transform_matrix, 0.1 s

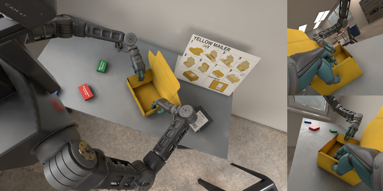R 451 -252 55, -28 10 -96, 11 99 7, 3, tips 18 41 122, 25 60 124, 6 58 123, -10 44 55. L 500 -20 64, -8 -37 -93, 20 91 -38, 37, tips 15 -22 124, 23 -74 125, 6 -75 124, -10 -42 59. Base. Camera 163 -304 913, 31 18 -93, 77 -62 14
right matrix: -0.955 0.108 -0.276 0.451 0.084 0.991 0.099 -0.252 0.284 0.072 -0.956 0.055; gripper: 0.003; thumb: 0.018 0.041 0.122; index: 0.025 0.060 0.124; middle: 0.006 0.058 0.123; ring: -0.010 0.044 0.055
left matrix: -0.977 0.196 -0.083 0.500 0.213 0.905 -0.368 -0.020 0.003 -0.377 -0.926 0.064; gripper: 0.037; thumb: 0.015 -0.022 0.124; index: 0.023 -0.074 0.125; middle: 0.006 -0.075 0.124; ring: -0.010 -0.042 0.059
base: 0.000 0.000 0.000

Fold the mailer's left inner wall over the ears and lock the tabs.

right matrix: -0.952 0.110 -0.284 0.448 0.086 0.992 0.096 -0.252 0.292 0.067 -0.954 0.049; gripper: 0.000; thumb: 0.019 0.072 0.105; index: 0.022 0.046 0.118; middle: 0.005 0.041 0.114; ring: -0.010 0.043 0.055
left matrix: -0.977 0.201 -0.071 0.499 0.213 0.929 -0.301 -0.021 0.006 -0.310 -0.951 0.059; gripper: 0.022; thumb: 0.015 -0.028 0.124; index: 0.023 -0.072 0.125; ring: -0.010 -0.041 0.061
